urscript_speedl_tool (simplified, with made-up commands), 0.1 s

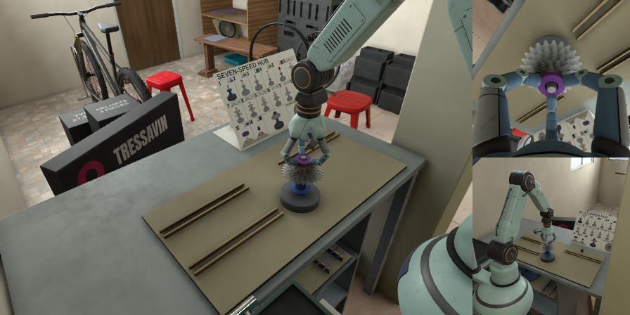R 163 518 698, -1 100 0, -84 -1 55, 35, tips 0 -25 132, 23 14 132, -20 12 132. Base. Camera 1490, -3 58 81, 100 4 0

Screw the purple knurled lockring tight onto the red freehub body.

speedl(in_tool([-0.001, -0.001, 0.021, 0.00, 0.00, 0.99]), a=5)
rq_move(219)
set_thumb([0.000, 0.027, -0.012])
set_index([-0.019, -0.002, -0.020])
set_middle([0.021, -0.009, -0.021])
set_base([0.000, 0.000, 0.00])
